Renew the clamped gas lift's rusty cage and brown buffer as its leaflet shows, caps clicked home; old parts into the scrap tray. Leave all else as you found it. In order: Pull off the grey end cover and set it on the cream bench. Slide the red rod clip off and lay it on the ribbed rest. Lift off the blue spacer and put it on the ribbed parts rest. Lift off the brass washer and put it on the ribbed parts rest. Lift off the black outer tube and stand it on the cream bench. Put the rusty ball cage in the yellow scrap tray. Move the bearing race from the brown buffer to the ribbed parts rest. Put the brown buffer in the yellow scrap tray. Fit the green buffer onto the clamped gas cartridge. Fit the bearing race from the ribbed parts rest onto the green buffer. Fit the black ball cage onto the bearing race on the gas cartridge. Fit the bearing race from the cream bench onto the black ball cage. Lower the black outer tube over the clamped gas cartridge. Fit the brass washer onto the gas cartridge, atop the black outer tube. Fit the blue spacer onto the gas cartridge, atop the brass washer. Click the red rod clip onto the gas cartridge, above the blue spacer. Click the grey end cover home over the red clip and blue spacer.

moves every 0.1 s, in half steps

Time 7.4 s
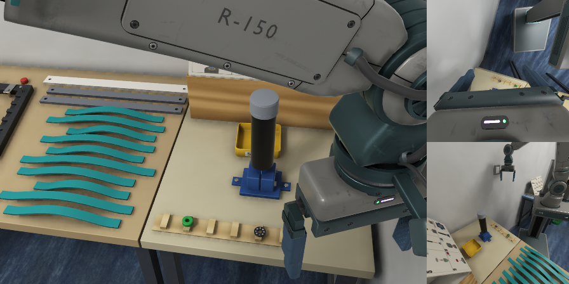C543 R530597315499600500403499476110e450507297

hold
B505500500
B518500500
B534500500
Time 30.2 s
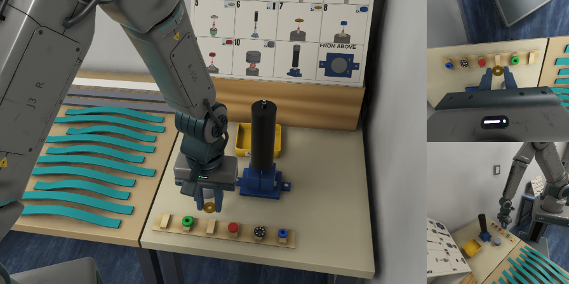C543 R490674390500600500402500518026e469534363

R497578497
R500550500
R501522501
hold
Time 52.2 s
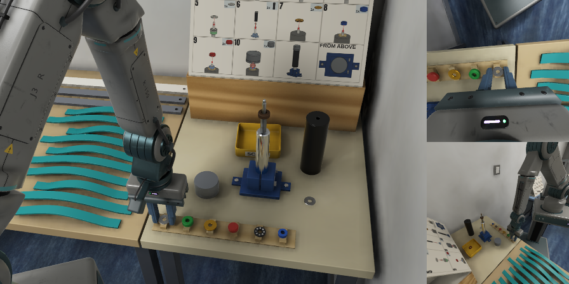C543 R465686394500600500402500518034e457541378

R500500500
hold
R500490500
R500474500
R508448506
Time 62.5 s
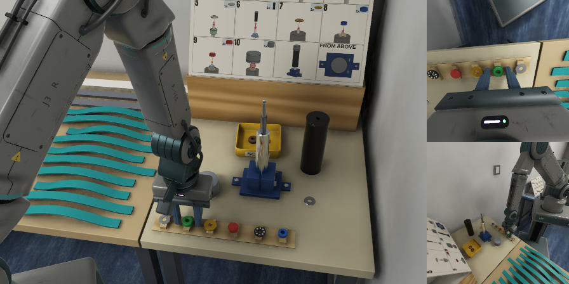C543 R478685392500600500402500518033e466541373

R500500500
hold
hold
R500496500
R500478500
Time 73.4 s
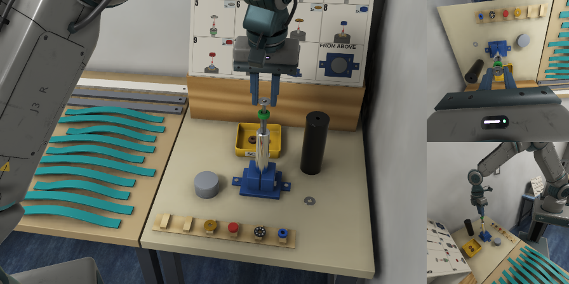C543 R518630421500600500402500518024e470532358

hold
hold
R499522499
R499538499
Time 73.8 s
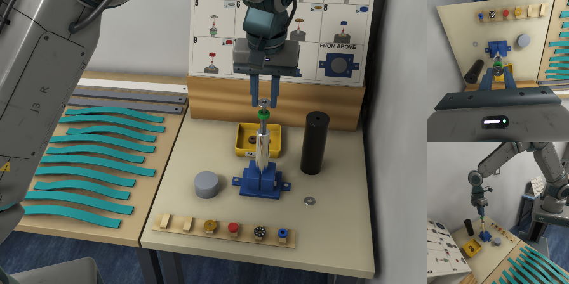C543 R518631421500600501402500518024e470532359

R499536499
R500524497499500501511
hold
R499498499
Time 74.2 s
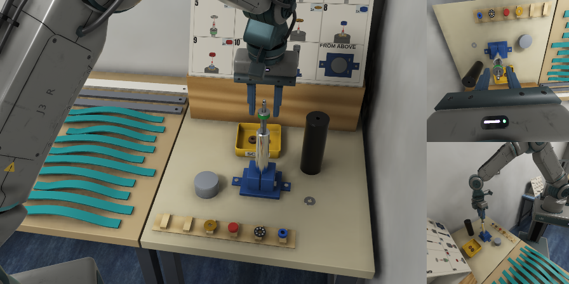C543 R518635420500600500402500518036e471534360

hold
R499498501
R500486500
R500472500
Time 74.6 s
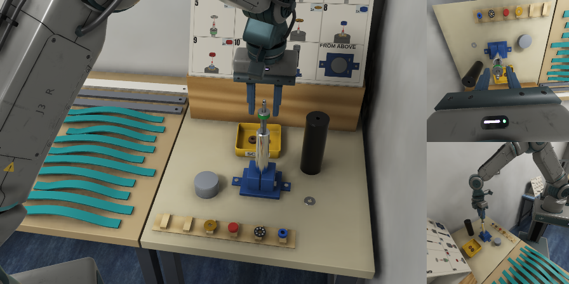C543 R518635420500600500402500518036e471533360

R500456500
R497448494
R495462472
R494484442
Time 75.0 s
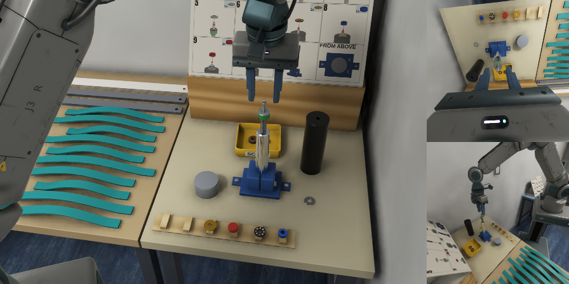C543 R518626419500600500402500518036e468529356

R493510418
R491526406
R488548409
R491564418
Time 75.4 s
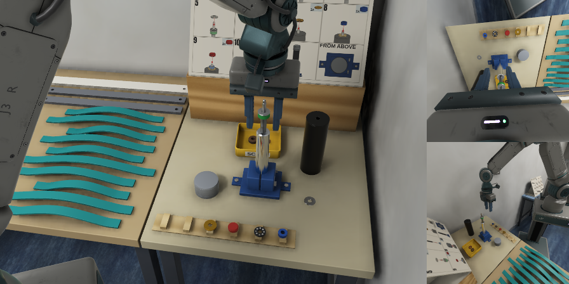C543 R516631401500600501402500518036e466523347

R493580432
R496590446
R494596459e538528508
R496600467e543538517
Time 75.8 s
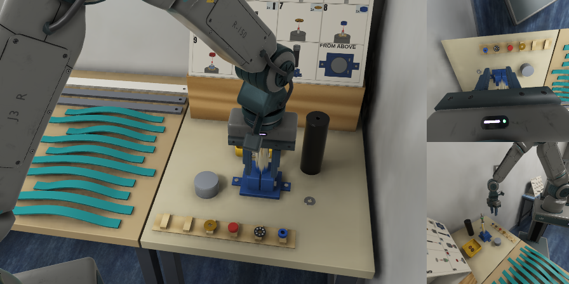C543 R515649389500600500402500518036e471526347

R498604477e546546525
R498606483e546554534
R499604490e544558535
R499596493e540560533
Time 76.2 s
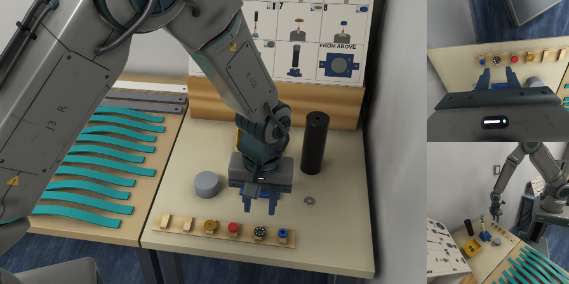C543 R514670385499600500402499518036e481536353

R499576499e529550528
R500552500e519536520
R500524500e510518510
Re503506503
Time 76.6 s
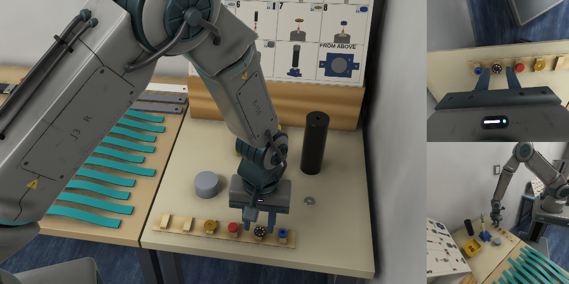C543 R514682385499600500402499518036e486544357

R500500500
hold
R500502500
R503510500
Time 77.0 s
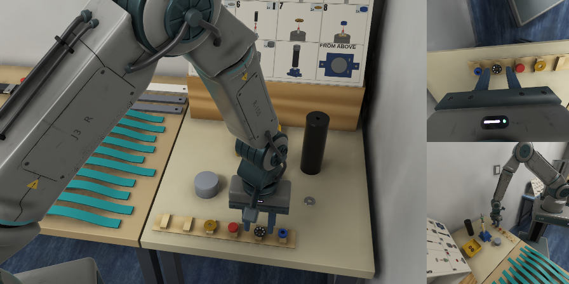C543 R514682385500600500402500518036e485545357

R504518502
R504516502
R501508499
hold
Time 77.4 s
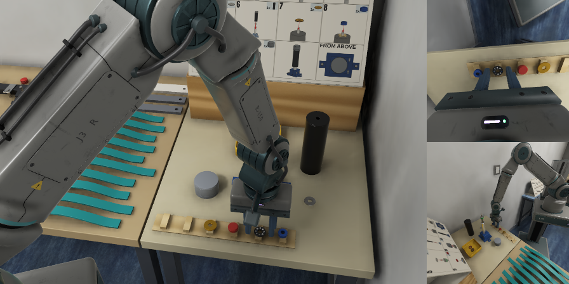C543 R515685385500600500402500518036e487547358

R500500500
R500500500500500500464
hold
R500500500
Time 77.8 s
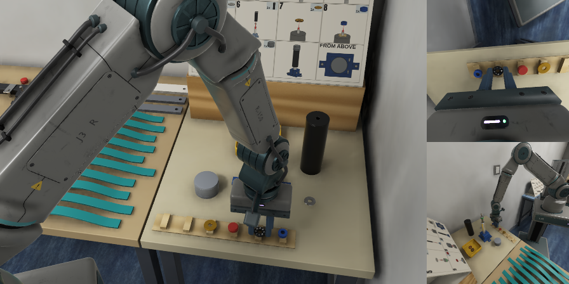C543 R515685385500600500402500518023e487547358

hold
R500496500
R500478500
R500452500
R500422503
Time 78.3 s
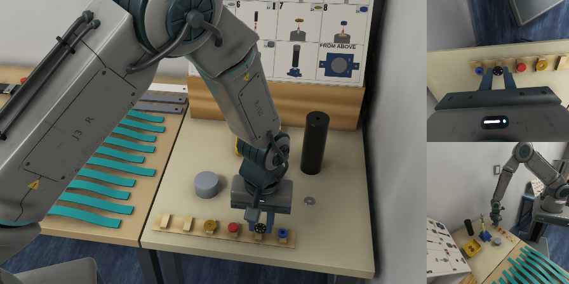C543 R515680385500600500402500518023e485544357

R498398507
R500386514
R501386518
R502388528
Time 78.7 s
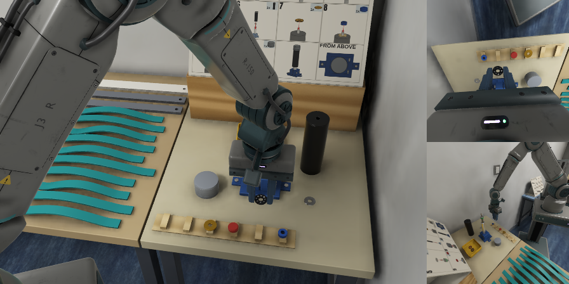C543 R515659387500600500402500518023e476530350

R503392538
R505396551
R506404561
R508414575
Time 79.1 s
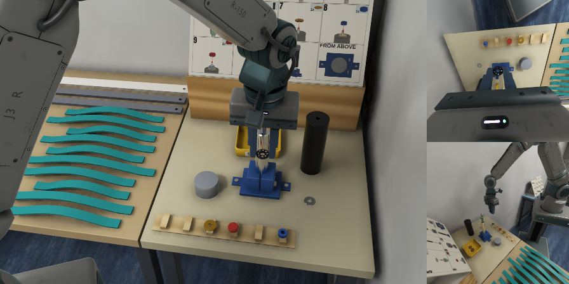C543 R516637397500600500402500518023e468524347

R508428586
R509444594
R508460592
R507486568
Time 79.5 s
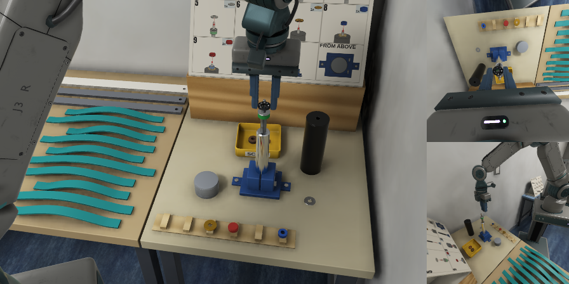C543 R518625415499600500402499518023e467527354

R505508540
R503512514
Re506502500
hold
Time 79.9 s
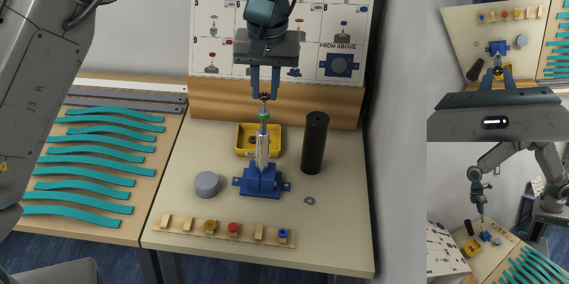C543 R518626421500600500402500517023e469530358

hold
R500510500
R500518500
R500522500
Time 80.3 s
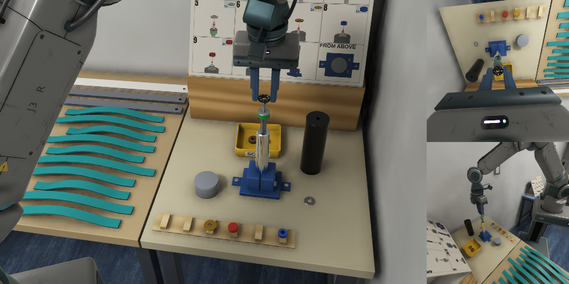C543 R518627420499600500402499518023e469531358

R500520500
R500514500
R500506500
hold
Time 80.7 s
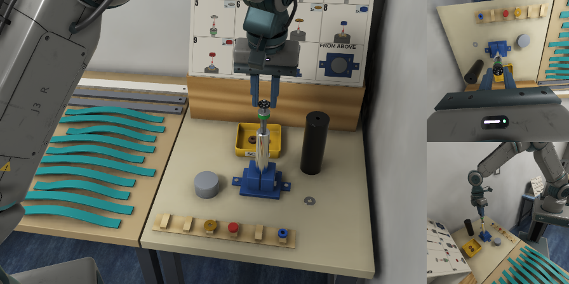C543 R518630420500600500402500518023e470532359

hold
R500516500
R500530500
R500526500
R500510500499500499511
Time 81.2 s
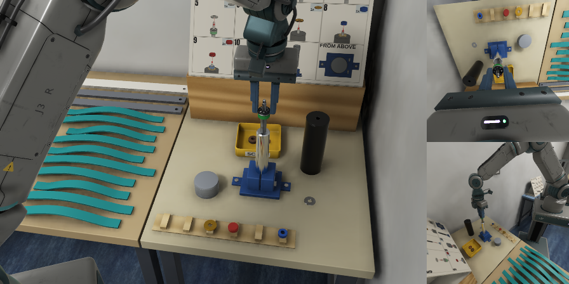C543 R518634420500600500402499518023e471533360

hold
R500502500500500500500
hold
R500496500
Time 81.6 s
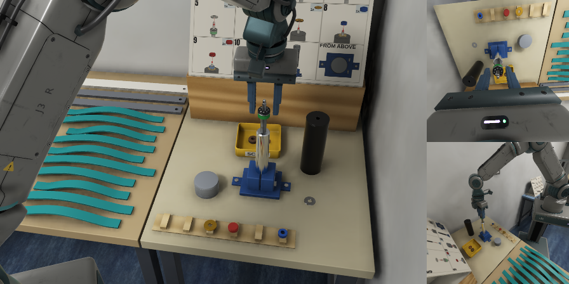C543 R518635420500600500402500518034e471533360

R499488501
R499474501
R499460499
R504454496
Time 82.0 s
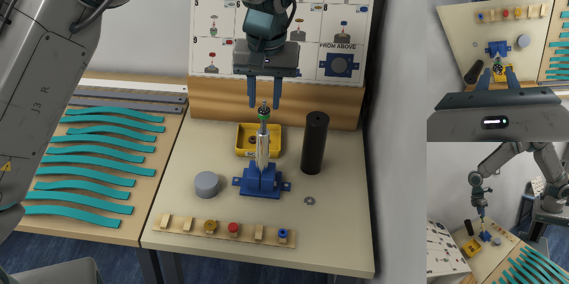C543 R518630421500600500402500518034e470531359

R527464485
R553480474
R574506462
R583528457
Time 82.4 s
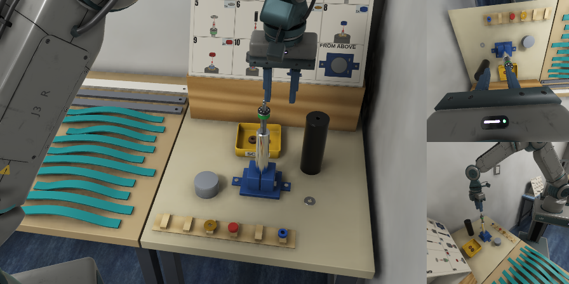C543 R527625416500600500402500517034e473532356

R573558461
R557582470
R539598480
R529602484
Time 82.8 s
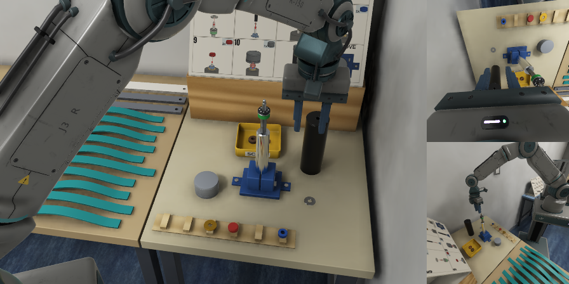C543 R540641409499600500402499518034e483541357

R521604488
R517608492e539558512
R511610495
R507608496
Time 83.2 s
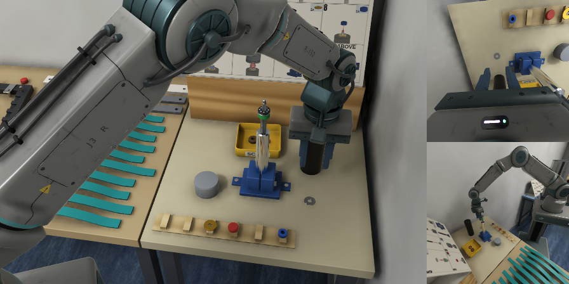C543 R543663407499600500402499518034e490553360

R504604499
R503598500
R501578499
R500554500
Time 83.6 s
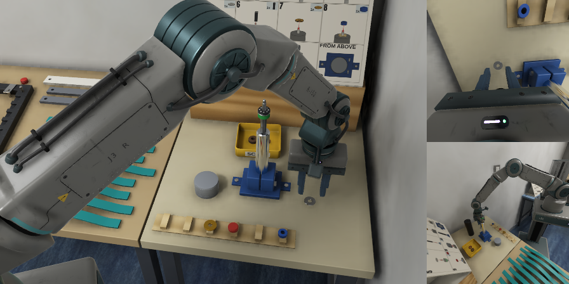C543 R544683407499600500402500518034e495565363

R500526500
hold
hold
hold
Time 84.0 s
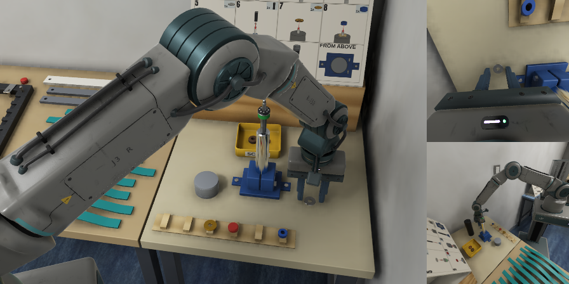C543 R544686407500600500402500518034e496568364

R499508501
R500516503
R500516503
R500510500
